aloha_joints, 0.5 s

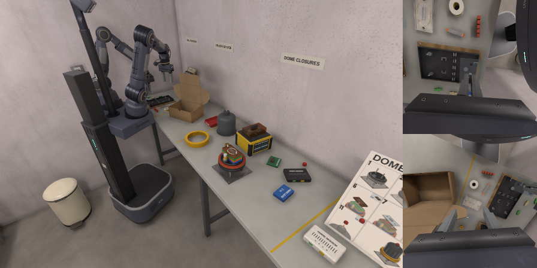R joints -12 11 7 109 -22 68 27, 383 -167 1100, 0 0 -100, -1 100 0, 61. L joints -60 35 -35 116 2 44 95, 354 45 994, 0 0 -100, -93 37 0, 5. Torso joints 573. Base. Camera -658 -1244 1548, 67 51 -54, 57 -82 -7
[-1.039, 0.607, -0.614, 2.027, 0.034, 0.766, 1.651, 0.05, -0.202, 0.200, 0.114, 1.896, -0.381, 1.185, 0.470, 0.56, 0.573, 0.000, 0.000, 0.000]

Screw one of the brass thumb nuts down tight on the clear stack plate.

[-1.040, 0.606, -0.615, 2.028, 0.034, 0.767, 1.651, 0.00, -0.136, 0.478, 0.081, 1.627, -0.418, 1.143, 0.358, 0.36, 0.573, 0.000, 0.000, 0.000]
